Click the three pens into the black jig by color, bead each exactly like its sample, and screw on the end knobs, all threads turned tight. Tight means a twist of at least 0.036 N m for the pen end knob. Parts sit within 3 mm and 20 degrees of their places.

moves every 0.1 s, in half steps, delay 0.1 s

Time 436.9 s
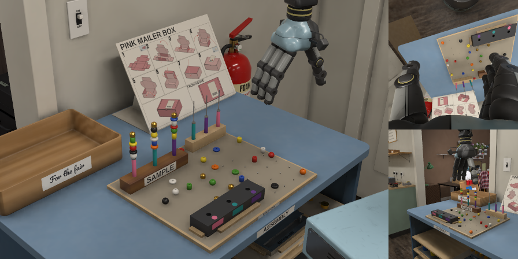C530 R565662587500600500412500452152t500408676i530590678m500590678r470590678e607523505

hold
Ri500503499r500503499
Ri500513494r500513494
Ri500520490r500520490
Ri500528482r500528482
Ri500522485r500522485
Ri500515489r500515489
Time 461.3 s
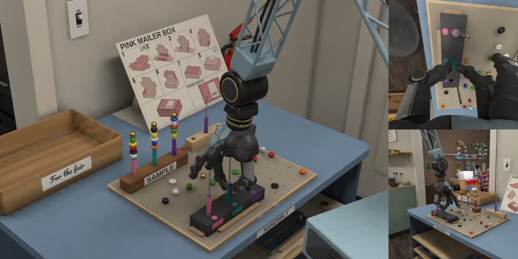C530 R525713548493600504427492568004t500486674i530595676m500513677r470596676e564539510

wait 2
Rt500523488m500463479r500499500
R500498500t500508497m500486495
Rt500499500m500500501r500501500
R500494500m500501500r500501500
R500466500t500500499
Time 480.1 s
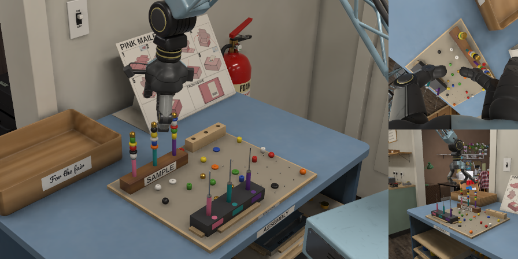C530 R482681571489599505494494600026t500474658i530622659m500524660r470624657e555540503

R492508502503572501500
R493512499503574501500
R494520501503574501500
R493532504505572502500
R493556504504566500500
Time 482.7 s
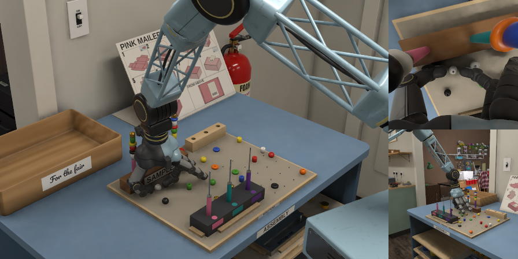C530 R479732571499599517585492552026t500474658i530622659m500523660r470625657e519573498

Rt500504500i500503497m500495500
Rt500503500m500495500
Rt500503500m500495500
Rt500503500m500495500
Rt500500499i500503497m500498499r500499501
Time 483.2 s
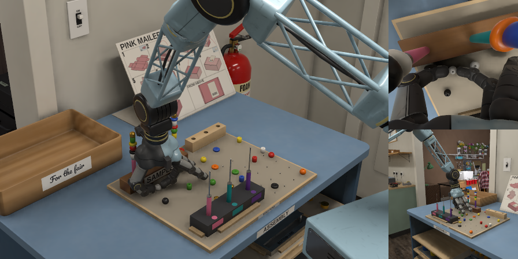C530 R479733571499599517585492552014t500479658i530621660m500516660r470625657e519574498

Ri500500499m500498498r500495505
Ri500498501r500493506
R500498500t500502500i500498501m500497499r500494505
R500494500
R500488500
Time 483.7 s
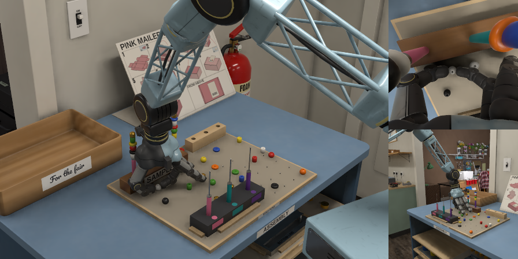C530 R480733571500599517585492552013t500479657i530615665m500515660r470617664e519574498

R502482499t500502499i500504497r500502498
R500478500
R500476500
R500482500
hold
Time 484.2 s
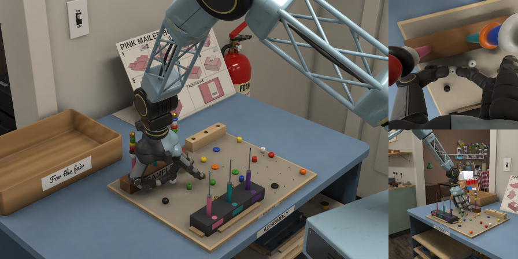C530 R480728571499599517585492552013t500479658i530615666m500515660r470612667e520571497

hold
hold
R510472490500482500500
R521442476500462500500
R532416468500446500500
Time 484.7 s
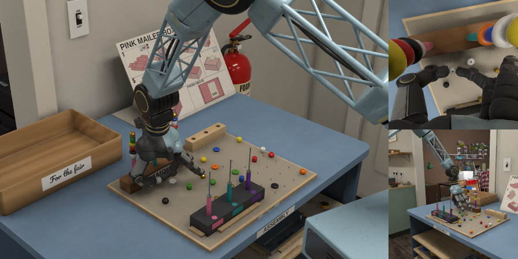C530 R481724570498599517580491559013t500479658i530615665m500515660r470612668e522568497

R538410462500438500500
R539406459500434500500
R540402457499432498500
R542404456497430499500
R544410452497428499500
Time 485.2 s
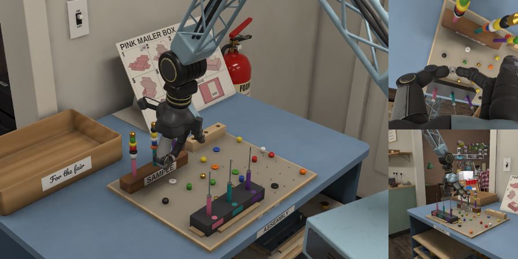C530 R489702561490598515542490590013t500479658i530615665m500515660r470612668e545544497

R552430445497426499500
R557452438497426499500
R563482429497428499500i500501499m500496498r500505496
R567506428497432499500
R559518434497444499500
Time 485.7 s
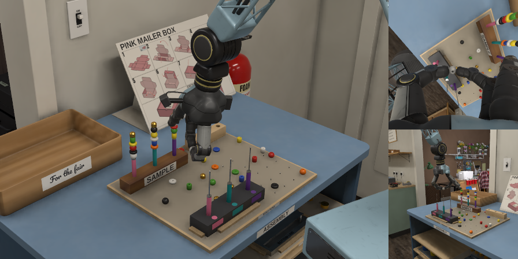C530 R502687546483598506477490597013t500479658i530615665m500515660r470612668e572528497

R543520450497458499500
R524514473497478499500
R510508490
hold
R500500500500500500500
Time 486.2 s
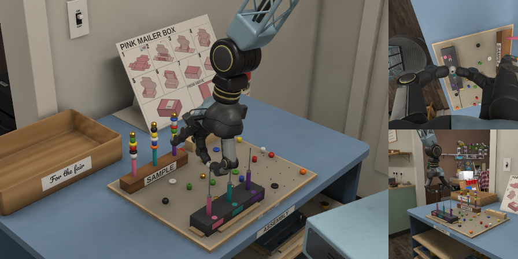C530 R512690535482598500448491585012t500479658i530613667m500515660r470612667e580526500

hold
hold
R500508500
R501518502
R501530502
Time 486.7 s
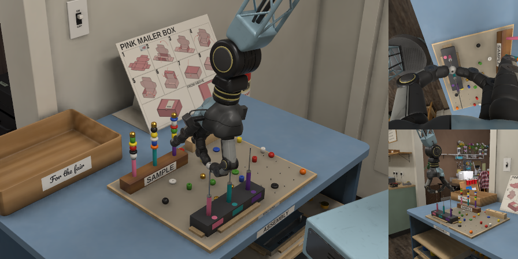C530 R512691535482598500448491585012t500479658i530613667m500515660r470612667e579527500

R501538502
R502552499
R500562500
R500560500
R500550500
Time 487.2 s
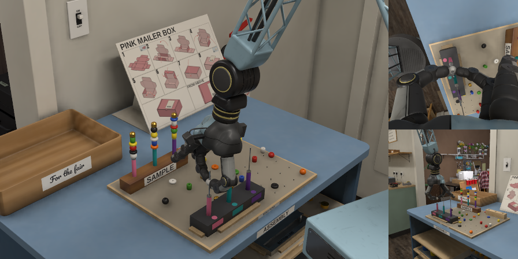C530 R512702535482598500448491585012t500479658i530613667m500515660r470612667e573532507

R502528499
hold
hold
hold
R500502500t500502500i500503498m500498499r500503498
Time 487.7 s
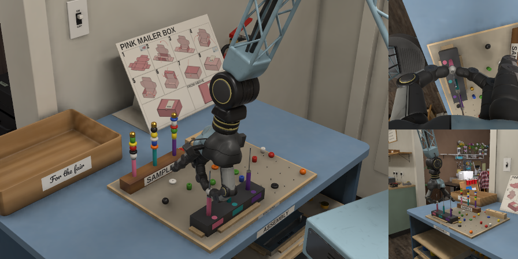C530 R512709535482598500448491585012t500479658i530613667m500515660r470612667e569536511

Rt500501500i500501499m500499500r500501499
R500500500t500499500i500501500m500501500r500501500
R500496500i500499501
R500488500t500498500m500501500r500499501
R503480501m500501500r500499501
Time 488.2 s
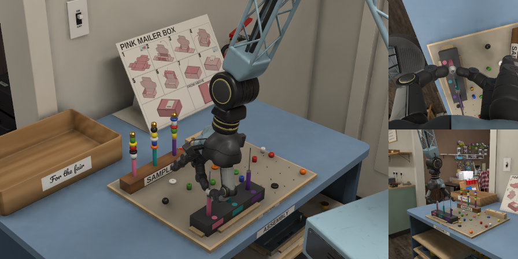C530 R512709535482598500448491585014t500478658i530614666m500516660r470614666e569536511

R512460509500498500500t500497500m500503500
R524442523500496500500t500494500i500505496m500508500r500506496
R550436548499494498500t500494500i500509493m500509500r500507494e561464477
R572440567499490498500t500496500e561468482
R583448577498488501500t500499500i500508493r500509493e567476496
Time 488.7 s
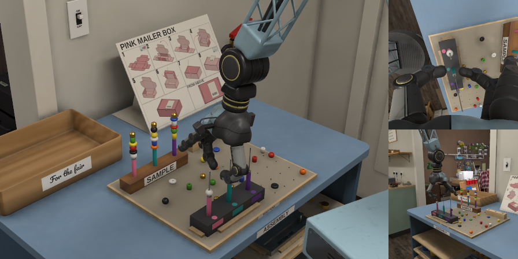C530 R520696542483599499445491583027t500473658i530618663m500524660r470616664e578530507

R587460580498486501500e568484510
R590486582500486500500e559500531
R589512583499488498500i500502498r500502498
R587540580499488498500
R580560576502488499500r500501499
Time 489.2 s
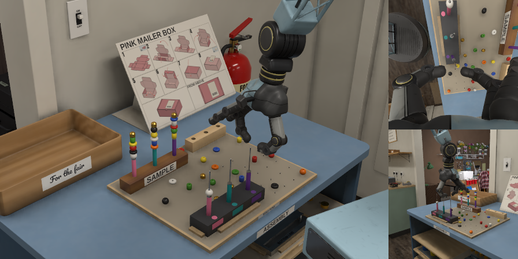C530 R542692563483598496436492576030t500472658i530624657m500526661r470624658e594528512

R571580565502488499500
R557592553502490499500
R539606536500492500500
R523610519
R508592507502498499500
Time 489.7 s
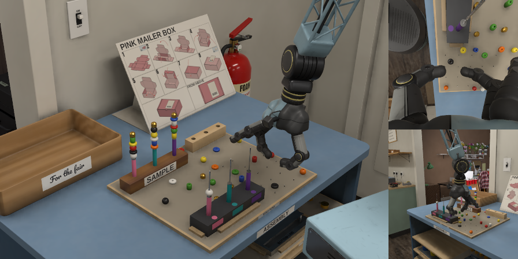C530 R557715577483598494429492570030t500472658i530624657m500526661r470625657e601542535

R503566501
R499532498
hold
hold
R499500498500498500500
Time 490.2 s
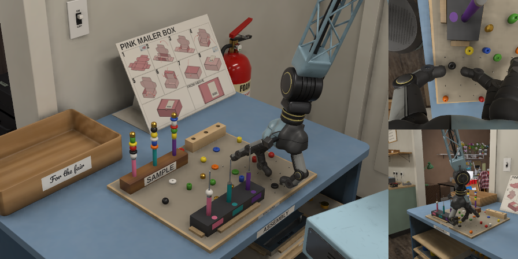C530 R558727577483598495428491569030t500472658i530624657m500526661r470625657e599552546

hold
R500500500500500500500
R500500500
R500512500
R501524502
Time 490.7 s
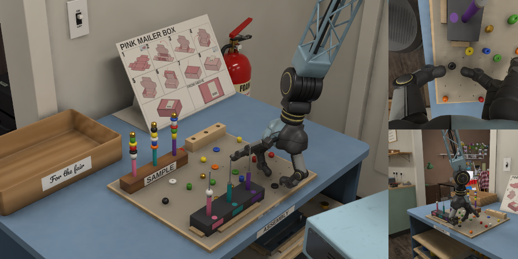C530 R558727577483598495428491569030t500472658i530624657m500526661r470625657e599552546

R501528502
R501522502
R500512500
R500504500
hold
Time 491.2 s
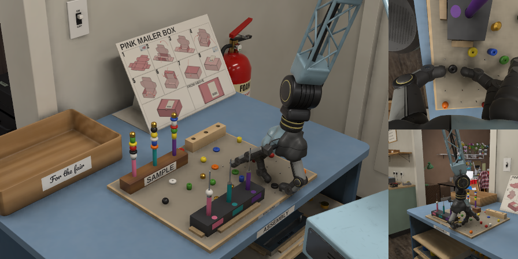C530 R558732577483598495428492569030t500473657i530624657m500526661r470625657e598556549

hold
Rt500503500m500496499
Rt500504500m500494499
hold
Rt500504500m500495500
Rm500495500
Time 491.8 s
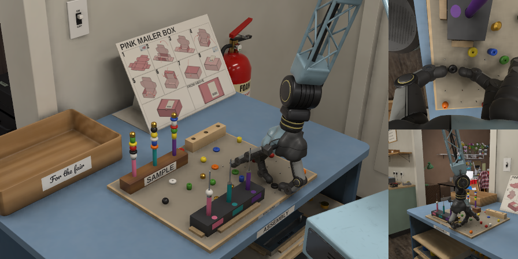C530 R558732577483598495428492569022t500475657i530624657m500521660r470625657e598556549

Rt500503500
Rt500503500m500495500
Rt500504500m500495500
Rt500504500m500495500
Rt500499500m500499500
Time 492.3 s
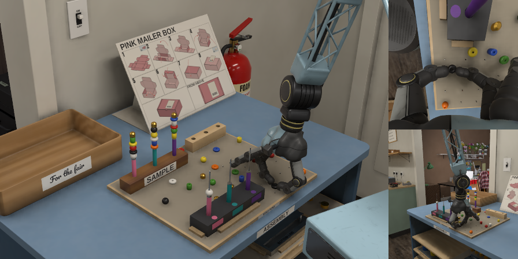C530 R558732577483598495428491569013t500479658i530624657m500515660r470625657e598556549

Rt500501499i500496503m500497498r500496503
Ri500493506r500493506
R500500500t500503499i500492506m500496498r500493506
R500496500i500494505m500497499r500493506
R500488500i500493505r500493505
R499482498
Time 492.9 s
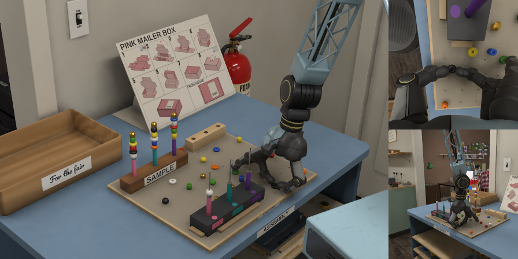C530 R558732578483598495428491569012t500479658i530617663m500514660r470618662e598556549

R499478498
R500480500i500497502r500498501
R501484502
R500492500
hold
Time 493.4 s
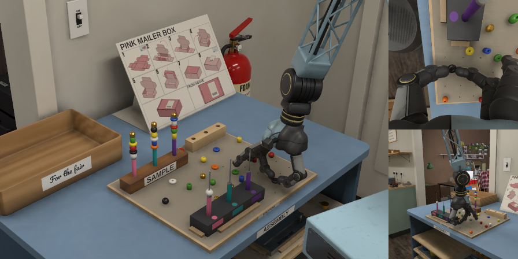C530 R558727578483598495428491569012t500479658i530611667m500514660r470611667e599552546

hold
hold
R493468492
R485434486
R476404477
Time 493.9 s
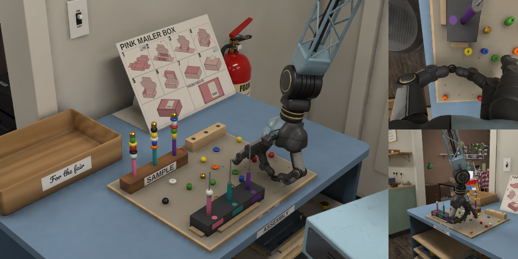C530 R557725577483598495428491569012t500479658i530611668m500514660r470611667e599551544

R472394475499500498500
R470388476498500497500
R467390470
R458398462498498497500
R447412452
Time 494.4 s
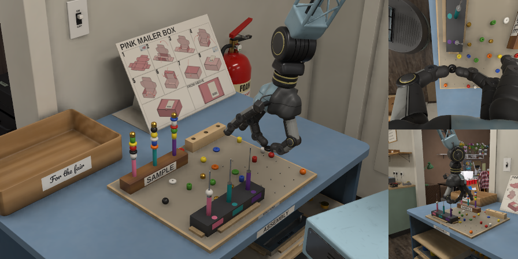C530 R550698571485599495428492569012t500479658i530611668m500514660r470611667e598533522

R430442438
R419474426499500498500
R413498423498500497500
R412510421
R413516420
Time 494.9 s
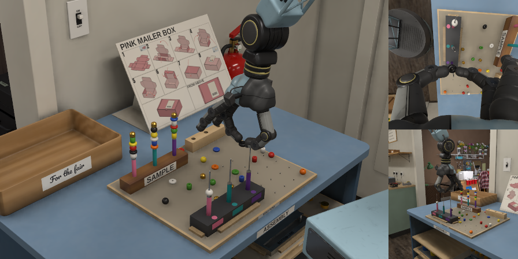C530 R530686552488599494427495569012t500479658i530611668m500514660r470611667e591526506

R417518423
R431518436499500498500
R451516454
R475508475
R492502493
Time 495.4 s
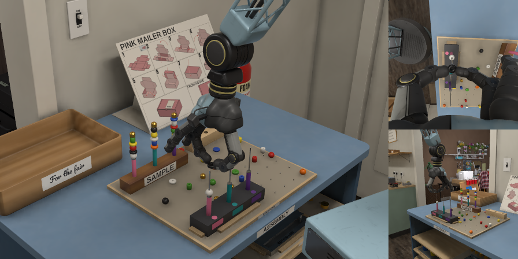C530 R513690536489599494427496569012t500479658i530611668m500514660r470611667e579528502

hold
hold
R500506500
R500512500
R501520502
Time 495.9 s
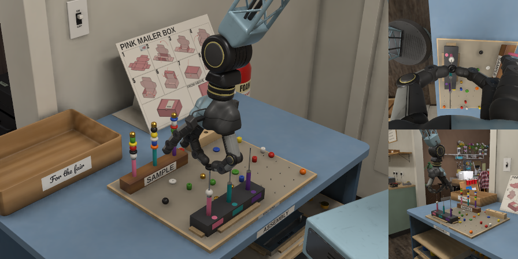C530 R512690535489599494427496569012t500479658i530611668m500514660r470611667e578528502

R501526502
R502540499
R502552499
R500552500
R500540500
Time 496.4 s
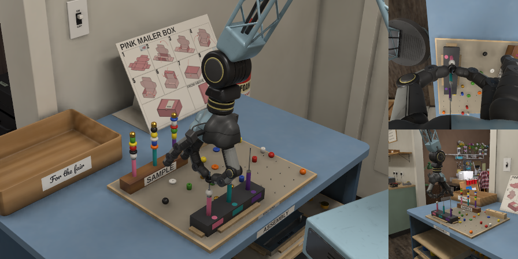C530 R512701535489599493427496569012t500479658i530611668m500514660r470611667e573532508

R500522500
hold
hold
hold
hold
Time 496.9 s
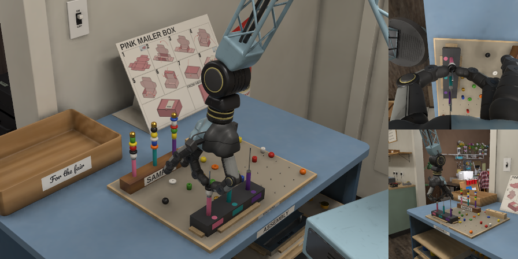C530 R512705535489599494427496569012t500479658i530611668m500514660r470611667e570535511

R500500500t500501499
R500502500t500501500m500499500
R500500500t500499500m500501500
R500496500
R502488499t500498500m500502500
R503480501m500502500
R503456505500508500500t500496500i500506496m500506500r500506496
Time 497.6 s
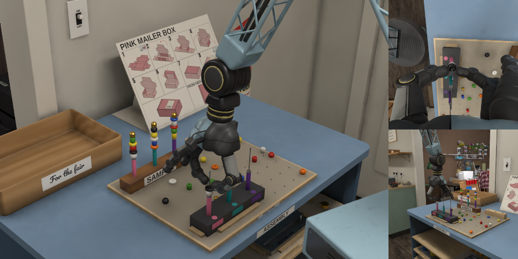C530 R512704535489599494427496569013t500478658i530611668m500515660r470611667e570535510

R508436514500518500500t500494500i500510493m500509500r500510493
R525434541502530499500t500495500i500511492r500511492
R546448573502538496500t500498500i500508493r500508494
R557466596502542496500i500505496r500505496
R562478605502544496500i500503497
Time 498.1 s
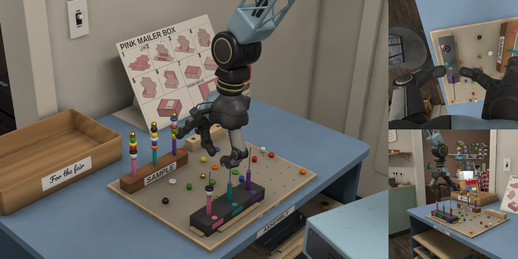C530 R517691544489599497442496581028t500473658i530621660m500524660r470622660e578528503

R564484604502544496500r500501499
R564490604502544496500
R562504605502544496500
R560522602502544495500i500503497r500502498
R557544596502546495500i500503497r500502498
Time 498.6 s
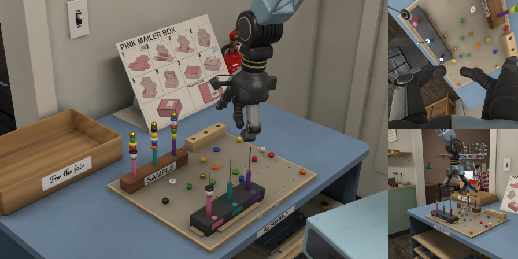C530 R535688573492600503482496598028t500473658i530619662m500525660r470623659e582529508

R553562589503544494500i500503497
R550574584503544494500i500503497
R546580582502542495500i500503497r500503497
R545582580502542496500
R547582579502542496500
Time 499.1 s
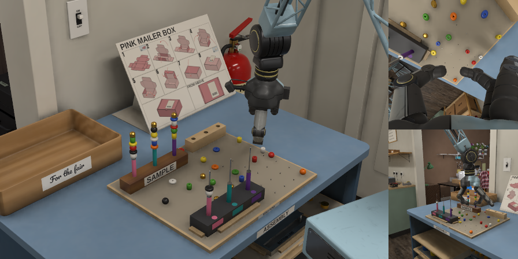C530 R549705596498600505521496598028t500473658i530616664m500525660r470623659e574542524

R547582579502542496500
R542580575501540497500i500506495
R534572559501530497500
R523558540501520497500
R510532517503510498500i500505496
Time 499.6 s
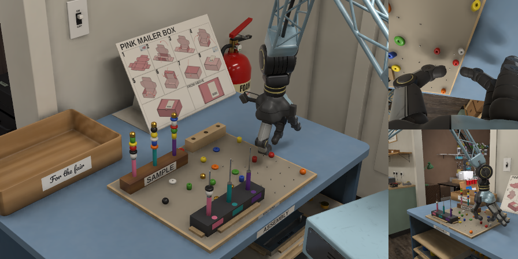C530 R559723613502600504550495586028t500473658i530617663m500525660r470623659e568561542

Ri500505496
Ri500505496
R500500500500500500500i500504496
hold
R500500500
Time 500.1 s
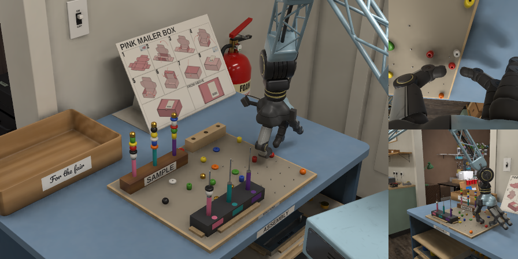C530 R560728616503600505554494584028t500473658i530623659m500525660r470623659e566565544

hold
hold
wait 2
R499498498
hold
hold
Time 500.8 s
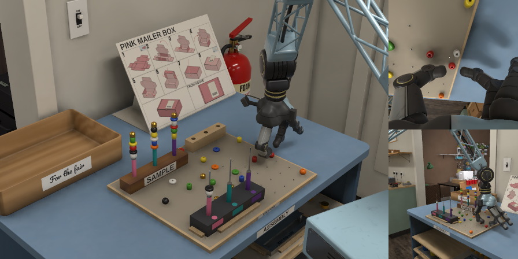C530 R560727616503600505554494584028t500473658i530624657m500525660r470623659e566565544

hold
R502512499m500499500
R502524499
R502528499
R500522500
